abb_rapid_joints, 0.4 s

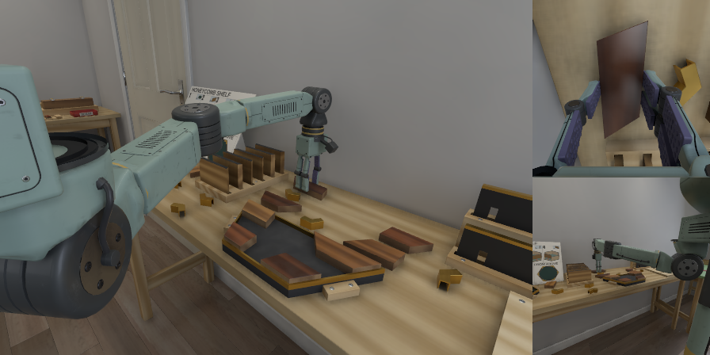R joints -34 97 89 50 85 95 83, 897 101 32, 0 0 -100, -99 16 0, 49. Torso joints 579. Camera 176 -309 377, 72 58 -38, 63 -78 2
MoveAbsJ [-33.7,97.2,89.5,49.8,84.8,94.9,83.0], vmax, fine, tool0;
g_MoveTo 48.8;
Set_torso [578.9];

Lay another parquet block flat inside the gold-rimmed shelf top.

MoveAbsJ [-33.2,98.8,88.8,48.6,84.1,96.5,83.5], vmax, fine, tool0;
g_MoveTo 43.7;
